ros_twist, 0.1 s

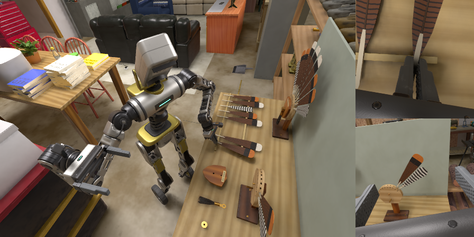R 367 -360 588, 83 55 -7, 56 -82 11, 110. L 267 236 54, 39 14 -91, 31 -95 -1, 6. Base. Camera 686 -357 1015, -57 42 -71, 67 73 -10

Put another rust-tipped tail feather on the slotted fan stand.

right_twist: {linear: {x: 0.000, y: 0.000, z: 0.000}, angular: {x: 0.00, y: 0.00, z: 0.00}}
right_gripper: {position: 0.110}
left_twist: {linear: {x: 0.164, y: -0.087, z: 0.139}, angular: {x: 0.39, y: -0.54, z: -0.02}}
left_gripper: {position: 0.000}
cmd_vel: {linear: {x: 0.000, y: 0.000}, angular: {z: 0.00}}
